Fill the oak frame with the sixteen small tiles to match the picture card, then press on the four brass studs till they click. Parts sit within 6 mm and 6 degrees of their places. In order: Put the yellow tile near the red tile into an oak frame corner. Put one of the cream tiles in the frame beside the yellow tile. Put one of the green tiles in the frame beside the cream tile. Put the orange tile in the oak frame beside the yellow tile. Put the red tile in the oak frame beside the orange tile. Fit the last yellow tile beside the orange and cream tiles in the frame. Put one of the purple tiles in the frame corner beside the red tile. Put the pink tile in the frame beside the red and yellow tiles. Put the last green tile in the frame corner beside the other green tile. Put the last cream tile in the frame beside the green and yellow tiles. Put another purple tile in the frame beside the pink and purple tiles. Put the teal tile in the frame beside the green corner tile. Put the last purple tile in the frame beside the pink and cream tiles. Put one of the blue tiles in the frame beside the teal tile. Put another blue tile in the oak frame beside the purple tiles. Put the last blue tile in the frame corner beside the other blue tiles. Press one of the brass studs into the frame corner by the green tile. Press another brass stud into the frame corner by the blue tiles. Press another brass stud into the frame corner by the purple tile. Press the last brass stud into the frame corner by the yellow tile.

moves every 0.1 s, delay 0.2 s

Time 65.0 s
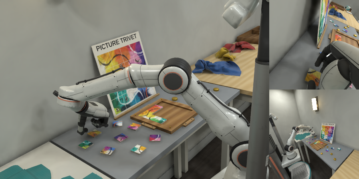C523 R438671542482597518570499571030t523531655i523602658m509562605r486557594l469556584e525584474

R502505499
R501506499t500503499i500498499
R501504500t501505499i501495499
R501501500
Rt501505500i501495500
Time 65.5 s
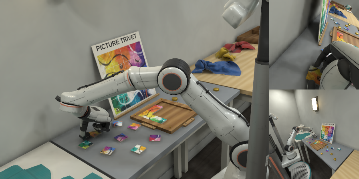C523 R438675542482597519570499571026t523533655i523600657m509562605r486557594l469556584e525585474

Rt500503499i500498499
Rt500504499i500496498m500500498r500500498l501500498
Rt500505498m500500496r500501496l501500497
hold
Ri501495499m500500496r500501497l500500498
R503495500500499500500t501506498i501494498m500500497r500501497l500501498
R505491501500497500500
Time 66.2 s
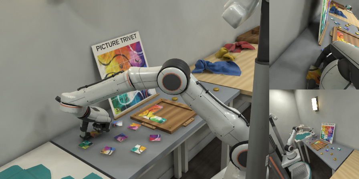C523 R438675542482597519570499571024t524535655i524598656m509562601r486558590l470556581e525585474

R508488503500493501500t501507498i501493498m500500498r500501497l501501498
R512488504500489501500
R515488505500485500500t500509498i501492498m500500497r500500498l500500498
R517489506501482500500i501491497r500500498
R519491507501481500500t500510497m500500498l500500498
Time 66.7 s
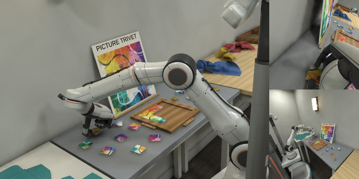C523 R442670543479597515557499582024t524535655i524598657m509562597r486559586l470557578e534577473

R519492507500481500500t501511497i502489496m500500498r499501498
R519493507500481500500
R519493507500482500500t501512496i502488496m500500498r500501498l501501499
R519494507500482500500
R518495507500481501500t501513495i502487495m500501498r500501498l501501498
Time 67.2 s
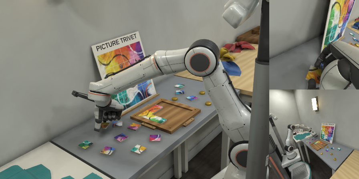C523 R451667546476597508527499596023t524535655i524597657m509562594r486559584l469557576e552567470

R518495507500481501500
R519495508500481500500t501515495i502486494m500501498r499501498l500500499
R519495508500481500500
R518496507500482501500
R516496507500483501500t501516494i503484493m500500498r500501498l500501499
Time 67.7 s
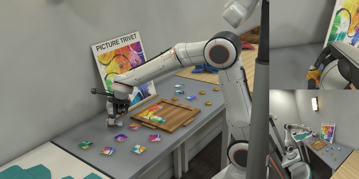C523 R461665550475597497487500599024t524535655i524597657m509564591r485560582l469558574e566563468

R515497507500484500500
R515497507500486500500
R514497506500487500500
R512497505500487500500
R512498505500487500500
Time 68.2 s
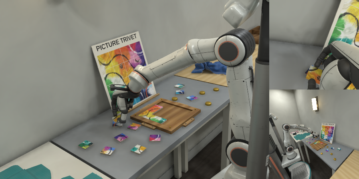C523 R468664552476597490461500592024t524535655i524597657m509564590r486561580l469559573e572562467

R513499505500487501500
R513499505500488501500
R513499505500486500500
R514498506500484500500
R515498506500483500500
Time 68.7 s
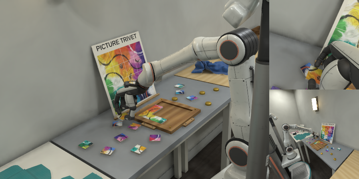C523 R475663555479597485440499580024t524535655i524597657m509564590r486561580l469559573e574562469

R516498507500482500500
R516499507499481500500
R517499507499481500500
R517500507500481500500
R517500506500480500500
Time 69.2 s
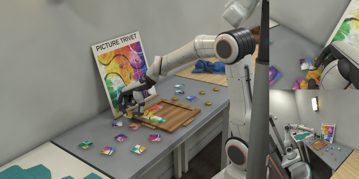C523 R483663558485597479417499556024t524535655i524597657m509564590r486561580l469559573e572564476

R517501506499480499500
R517501506499481499500
R517501506499481499500
R517501506499481499500
R517501506499481499500
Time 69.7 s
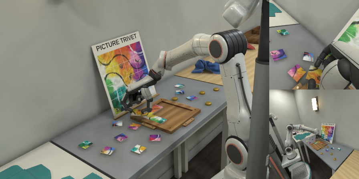C523 R493663561493597476402498519024t524535655i524597657m509564590r486561580l469559573e570567487

R517501506499480499500
R516501505499480499500
R517502505499480498500
R517502505499481498500
R516503505499481498500
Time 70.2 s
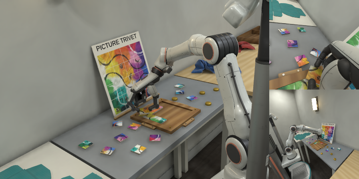C523 R501663564501597475401498486024t524535655i524597657m509564590r486561580l469559573e567573499

R517503505499480498500
R517504505499481498500
R517504505499481498500
R517505505499480498500
R516506504499481498500
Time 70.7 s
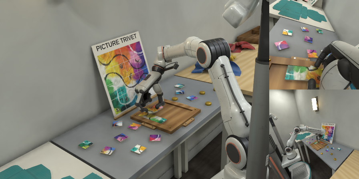C523 R511665568511597478414498449024t524535655i524597657m509564590r486561580l469559573e564580509

R514507504499484498500
R510507503500488498500
R507507501500492498500
R504506500
hold
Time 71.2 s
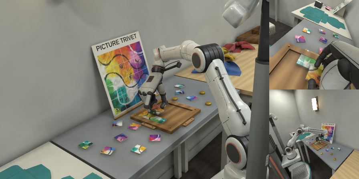C523 R517668570516597482429498429024t524535655i524597657m509564590r486561580l469559573e561585515

R501500499500499499500
R501499499500499499500
hold
hold
R501501498
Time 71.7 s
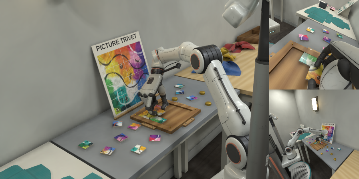C523 R518669570518597482431499427024t524535655i524597657m509564590r486561580l469559573e561586515

R502502497500501500500
R502504498
R501504499t501513496i502488496l500500499
R497503499t500504499i500496499l500500499
R495500499t500499500i500501500l500500501
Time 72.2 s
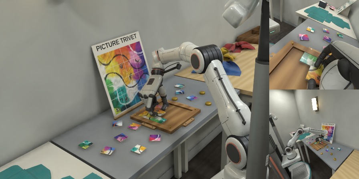C523 R518671570518597481431499428024t524535655i524597657m509564590r486561580l468560573e561586515

R496500499t500499500i500502500l500500501
Rt500498499i500504500
hold
Ri499503501l501500500
Rt500504499i499500500m500498508r500497507l502497506
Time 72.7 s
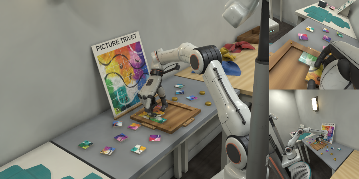C523 R516671570518597481431499428028t524532655i524599656m509564590r486561580l468560573e560587515

Rt501508500i500496501m500498516r500496514l502496511
Rt500503500i500495500
hold
Rt500503499i500499500
Rt501509497i501495498m500500497r500500498l501500498
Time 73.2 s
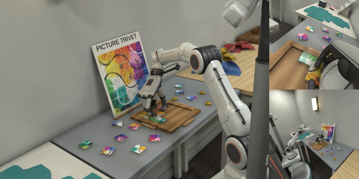C523 R517671570518597481431499428023t524534655i524595656m509561605r486557593l469555584e560586515

Rt501515495i502490496m500499495r500500496l501501496
Rt501517494i502488495r500500496
Rm500500495r500500496l501501496
Rt502517495i501494499m500500495r500500496l501501497
Rt501503500i498509505m499502505r500500503l500500502
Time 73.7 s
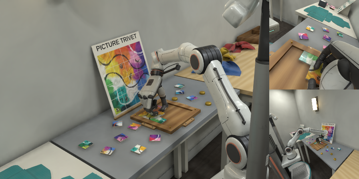C523 R517672570518597482431499428014t524538654i526584652m509561600r486557590l470556580e561587516

Rt501503500m499502506r500500503l500499502
R500499499
Rt501506499m500500503r500500503l500500502
hold
Rt501505498l500500503
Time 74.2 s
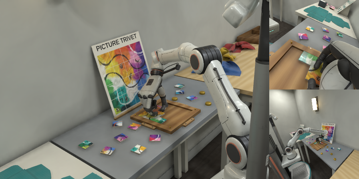C523 R517671571518597482431499428018t524538655i524592656m509563603r486557591l470556581e561587516

Rt501506498
Rt500504498i499503500
R500496497501501500500t500497500i499509500
R499491494501502500500t499494501i498512501
R498486487500506500500t499493501i499508501
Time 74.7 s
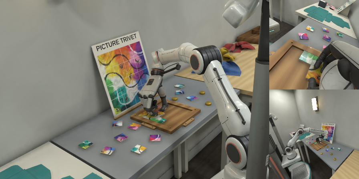C523 R517670570518597482430500429022t524537655i524598656m509562605r486557593l469556584e561586515

R497484479500511500500t499495500i500502501
R496486472500515500500i500498500
R495489466500517501500t500500499
R495492464500518501500
R495494464500519501500t500501500
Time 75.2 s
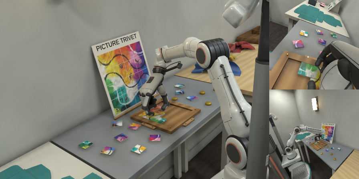C523 R515665558514597478416500445030t523531655i523602657m509562605r486557593l469556584e566575502

R495496464500519501500
R495498463500519501500
R496500463501519501500
R496502464501519502500
R496504463500519502500
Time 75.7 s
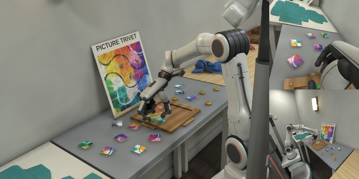C523 R511664536505597475402500481029t523532655i523602657m509562605r486557593l469556584e574564479

R495507464500518501500
R496510468500516501500
R497512474501513501500
R498512483501509501500
R499511491
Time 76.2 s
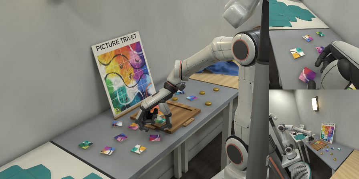C523 R507669520497597475401499511029t523532655i523602657m509562605r486557593l469556584e583561457

R500506498500501500500
R501502500
hold
hold
hold
hold
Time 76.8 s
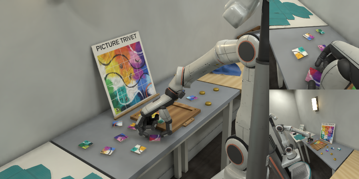C523 R507672519496597475401499513029t523532655i523602657m509562605r486557593l469556584e584561455

hold
R500500500
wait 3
R501502501
R501505501
R501507501499500501500
R501507500t500502499i500497499
R501504500500500500500t501504499i501495499
R500502500
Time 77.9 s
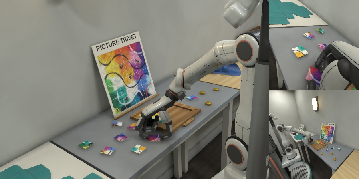C523 R507675519495596474401499513027t523533655i523600657m509562605r486557593l469556584e583561457

Rt501505500i501495500
Rt500504499i500497499m500500499
R501500499t500505499m500500497r500501498l501500498
Rm500500496r500501497l501500497
Rr500501496
R500499500m500500498l500500498
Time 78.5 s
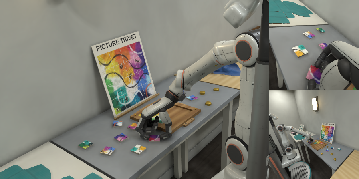C523 R507675519496597474401499513024t523535655i524598656m509562603r486557592l470556583e583561457

R500496501
R501492504500501500500
R503486512500503500500i501496499m500500499r500500499
R505483522500505500500t501505498i501495498m500500498l501500499
R508483534500508500500i501494498r500501498
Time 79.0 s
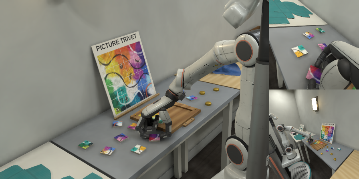C523 R508673520495597474401499514023t523535655i524598656m509562601r486558589l470556581e584561457

R510485542500510500500t501506498m500500498l500501498
R510488547500511500500
R510491548500511500500t500508498i501492498m500500498r500500498l500501498
R510494548501511500500
R510495548501512499500t500509497i501491497m500500498r499501498
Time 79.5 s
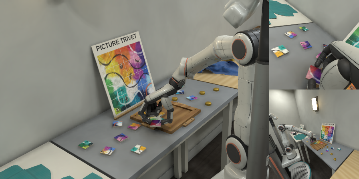C523 R512665541491596475405499531023t524535655i524598656m509562598r486559587l469557579e581561465

R511497549501512499500
R511498550501512500500t501511497i502490496m500500498r500501498l500500499
R510500549502512500500
R510501548502512500500t501512496i502488495m500501498r500501498l501500498
R510503547502511500500
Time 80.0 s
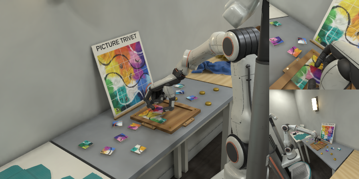C523 R518663568486596477414500551023t524536655i524598657m509562595r486559585l469557577e578564479

R510506546502511500500t501513496i502487495m500501498r499500498l501501498
R508509539501510500500
R506510529501508500500t500514495i502486494m500500498r500501498
R504509518502505500500
R502508509t501516495i503485494m500500498r500501498l500501499
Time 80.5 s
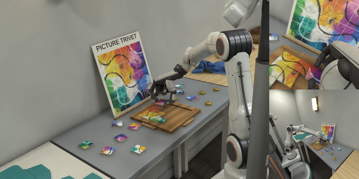C523 R522666591482596479425500566024t524536655i524598657m509563593r485560582l469558575e577568493

R500504502502501500500
R500501499t501514495i502486494m500501498r500501498l500501498
Rt500510497i501490496m500501498
Rt500507497i501492497
hold
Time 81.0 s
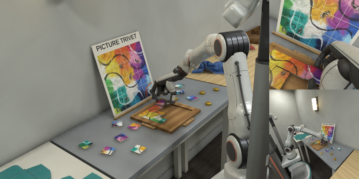C523 R523670595481596482427499569024t524536655i524598657m509564590r486561580l469560572e577569494

hold
hold
R501498499
hold
hold
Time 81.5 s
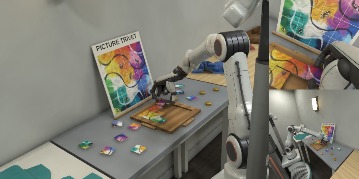C523 R523669595481597482427499569024t523536655i524598657m509564589r486561580l469560572e577569494

R500499499
hold
R500500499
R501501499500502500500
R502503500
R501504500
R500504500t500504499i500496499
R498502501t501500500i500499500
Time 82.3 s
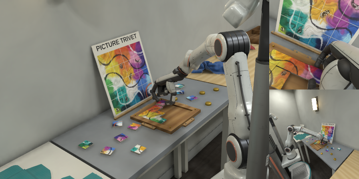C523 R524670595481596482429499570024t523536655i524598657m509564589r486561580l469560572e577569494

R498500501t500499500i500501500
Rt500498500i500502500
Rt499498500i500504501
hold
hold
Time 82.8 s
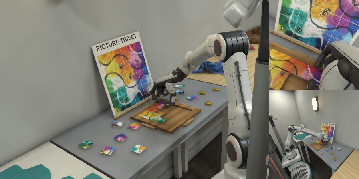C523 R523671596481596482429499570027t524534655i524598656m509564589r486561580l469560572e577569495

R499495498t499498501i499504501
R497491495t500498501i499505501
R490486487500499500500i499503500m500499504r500499502l500499502
R483484477500498500500i499500500m500499508r500500505l501496504
R475485467500497500500i500498500m500499508r500499506l500498506
R471488461500496500500m500500509r500495507l501497505
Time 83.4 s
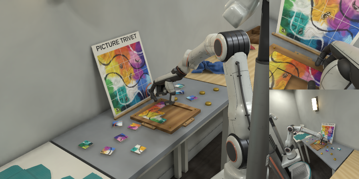C523 R520667592481596482428499570032t523531656i523604657m509564591r486561581l469559573e577567489

R469492458500496500500m500499508r500496506l501499507
R468495457500496500500m500499507r500498506l501499506
R467498456499495500500r500501505l500501504
R468500457499495500500r500500503l501500502
R468504457500496501500r500500502
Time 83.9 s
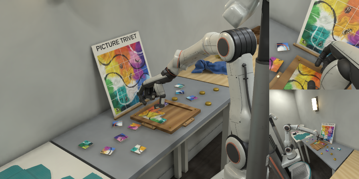C523 R503663571483597481423499564030t523531656i523602657m509562604r486557591l469555583e576563475

R469507459500496501500
R475511466499496501500
R480513473
R489513483499499501500
R496510493
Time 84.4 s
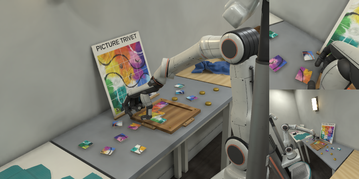C523 R487667550485597480419499558030t523531656i523602657m509562605r486557594l470555584e576562469

R500506498
hold
hold
hold
hold
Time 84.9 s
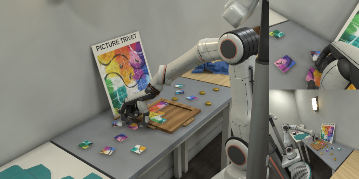C523 R485671547484596479419499558030t523531656i523602657m509562605r486557594l470555584e575562470

hold
R500499501
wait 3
R502503500
R502506500
R501507500
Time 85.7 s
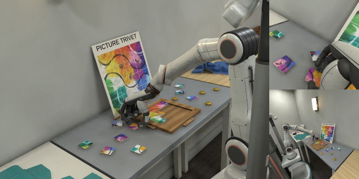C523 R484671547484596479419499558030t523531656i523602657m509562605r486557594l470555584e575562470

R501506500t500503499i500498499
R501505500t501505498i501495499
hold
Ri501495500
Rt500503499i500498499
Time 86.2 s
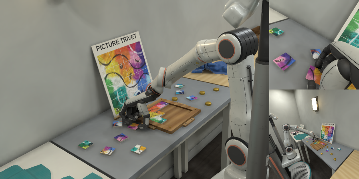C523 R485675548484596479418499558025t523534655i524598657m509562605r486557594l470555584e574562471

Rt500505499i500496498m500500498r500501498l500501498
Rm500500496r500501497l500501497
Rt501505499m500500496r500500496
Rt501506499i501495499m500500496r500500496l500500497
R501496500500502500500t501507498i501494498m500500497
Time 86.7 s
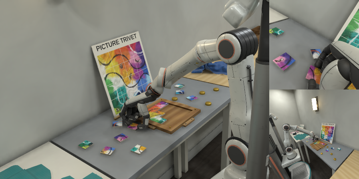C523 R485675548484596479419499558024t524535655i524597656m509562602r486558591l470556582e574562471

R502492500500504500500m500500497r499501497l500501498
R504489502501507500500t500508498i501493498m500500497l500501498
R506489504501511500500i501492497r500501497l501501498
R508489504500515500500t500509497m500500498r500501498l501500498
R509490505500517500500i502491497r500501498
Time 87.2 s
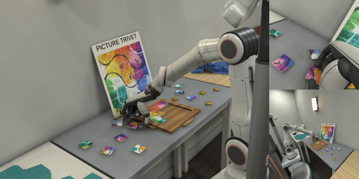C523 R486672548482597481424499565023t524535655i524598657m509562597r486558587l469557579e577562467

R510491506500518500500t501510497i502490497m500500498l500500499
R509493506500518500500
R508495504501517499500t501511496i501489496m500501498r500501498l500501499
R507495504501516499500
R507495504500515499500t501513496i501488495m500501498l501500498
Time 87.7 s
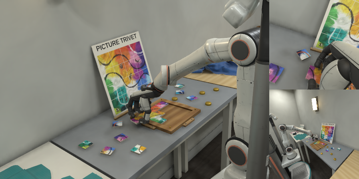C523 R490668551477596487449499586023t524535655i524597657m509562595r486559585l469558577e582561459

R507496505500514500500
R508496505500515500500t501514495i502487495m500500498r499501498l500500498
R508497504500516499500
R508497505501517499500t501515494i502486494m500500498l500501499
R508497506501517499500
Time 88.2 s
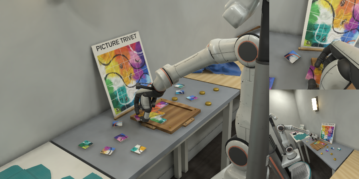C523 R494665555474596494479500598024t524535655i524597657m509563592r485560582l469558574e584561456

R509497506500518499500t502516494i503484494r500501498l501501499
R509497506500519499500
R509497506500519499500m500501499
R508498506500519499500
R508498506500520499500
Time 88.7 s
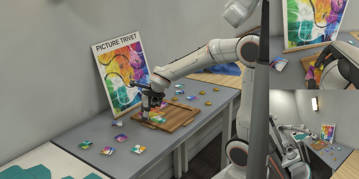C523 R498664558473596503509499600024t524535655i524597657m509563590r486561580l469559573e584561457

R508499506500519499500
R509498506500519499500
R509499506500519499500
R508499507500519499500
R508500506499519499500
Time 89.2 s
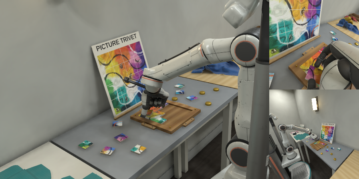C523 R503663562477596513548499588024t524535655i524597657m509564590r486561580l469559573e579561461

R509500506499519499500
R509499506500519499500
R508499507500520499500
R508500507500519499500
R508500506499519500500
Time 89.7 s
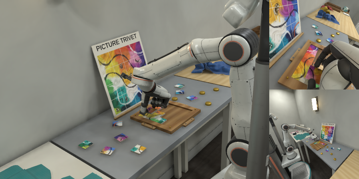C523 R508662565482596520573499568024t524535655i524597657m509564590r486561580l469559573e571562467

R508500506499519500500
R508500507500519499500
R508501507500519499500
R508500507500519500500
R509500507500519500500
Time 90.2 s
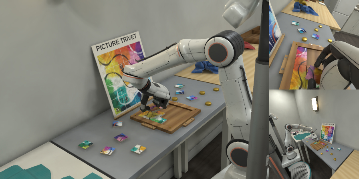C523 R512663569491596525593499538024t524535655i524597657m509564590r486561580l469559573e562565475

R508500507499519500500
R508501507499519500500
R508501507500519500500
R508501507500518500500
R509501507500518500500
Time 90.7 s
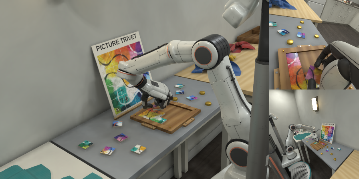C523 R516663573500597526600500502024t524535655i524597657m509564590r486561580l469559573e554570484

R509502506500518500500
R508502507500519500500
R508502507500519500500
R509503507500518500500
R509504507500518500500
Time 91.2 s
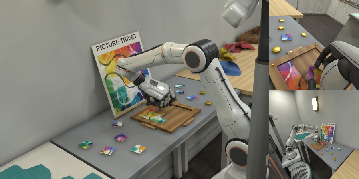C523 R521664577510597524593500463024t524535655i524597657m509564590r486561580l469559573e549577495

R509504508500519500500
R507505507499517500500
R507506505500514500500
R505507504500510500500
R503506502500506500500
